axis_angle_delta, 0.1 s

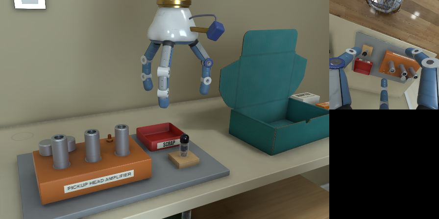R 495 128 1025, -1 0 -100, 25 97 -1, 109, tips 0 -65 147, 53 31 147, -53 31 147. Camera 37 429 1183, 80 -50 -34, -52 -85 3

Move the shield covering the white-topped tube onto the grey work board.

position: 4.4 3.2 -1.9; rotation: 0.02 -0.06 -1.00 8.5; gripper: 9.1; thumb: 0.0 0.7 0.0; index: -1.0 -0.6 0.0; middle: 1.0 -0.6 0.0
